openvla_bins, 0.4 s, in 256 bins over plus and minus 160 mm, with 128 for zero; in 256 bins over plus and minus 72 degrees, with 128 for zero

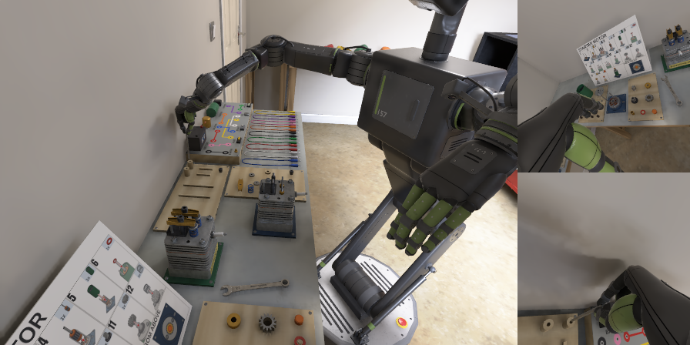R -264 -152 1083, -10 79 60, -82 -41 40, 0, tips 16 38 124, 17 54 125, 7 44 63, -10 41 57, -21 41 52. L 252 78 451, -2 83 56, 90 -23 36, 96, tips 15 12 123, 21 -106 124, 4 -106 125, -13 -107 122, -28 -104 102. Base. Camera 652, 2 -83 -56

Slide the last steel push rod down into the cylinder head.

128 121 123 128 128 128 0 128 128 128 128 128 128 128 129 128 128 129 128 128 129 127 128 128 128 128 128 128 255 128 128 128 128 128 128 128 128 128 128 128 128 128 128 128 128 128 128
